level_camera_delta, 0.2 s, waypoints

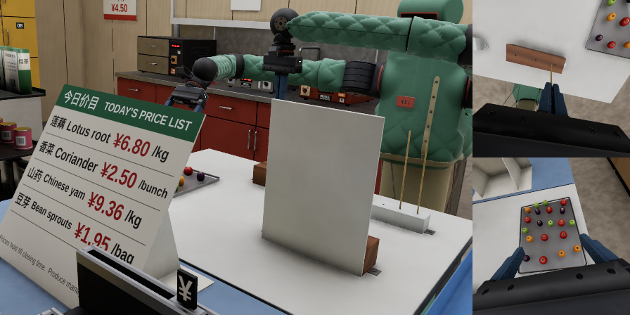R -178 298 1428, -39 71 -59, -83 0 56, 110. L 141 196 1351, 1 100 0, -78 1 62, 3. Base. Camera 476, 1 28 96, 100 -5 0

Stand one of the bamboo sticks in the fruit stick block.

R500500500 L498501502500500500497 B500500500
